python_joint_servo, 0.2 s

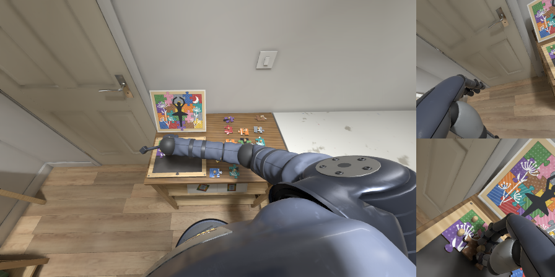R joints 38 13 -64 82 3 -74 73, 572 -25 40, 4 4 -100, 98 -18 4, 7, tips 15 35 124, 24 60 125, 7 55 125, -10 41 65, -21 39 58. L joints 48 117 -36 143 89 -55 42, 351 355 386, 0 0 -100, -100 0 0, 96, tips 15 12 123, 21 -106 124, 4 -106 125, -13 -107 122, -28 -104 102. Torso joints 796. Base. Head -26 54. Camera 116 -32 698, 53 -26 -81, -44 -90 0
right.servo_j([0.660, 0.222, -1.114, 1.428, 0.046, -1.291, 1.276])
right.gripper.move(0.007)
right.move_thumb(0.015, 0.035, 0.124)
right.move_index(0.024, 0.060, 0.125)
right.move_middle(0.007, 0.055, 0.125)
right.move_ring(-0.010, 0.041, 0.065)
right.move_little(-0.021, 0.039, 0.058)
left.servo_j([0.839, 2.042, -0.635, 2.490, 1.546, -0.958, 0.730])
left.gripper.move(0.096)
left.move_thumb(0.015, 0.012, 0.123)
left.move_index(0.021, -0.106, 0.124)
left.move_middle(0.004, -0.106, 0.125)
left.move_ring(-0.013, -0.107, 0.122)
left.move_little(-0.028, -0.104, 0.102)
torso.move(0.796)
base.move(0.000, 0.000, 0.000)
head.move(-0.451, 0.943)

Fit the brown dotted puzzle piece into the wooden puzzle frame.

right.servo_j([0.668, 0.228, -1.128, 1.424, 0.053, -1.281, 1.289])
right.gripper.move(0.006)
right.move_thumb(0.015, 0.036, 0.123)
right.move_index(0.023, 0.059, 0.125)
right.move_middle(0.007, 0.054, 0.125)
left.servo_j([0.838, 2.042, -0.638, 2.492, 1.543, -0.956, 0.732])
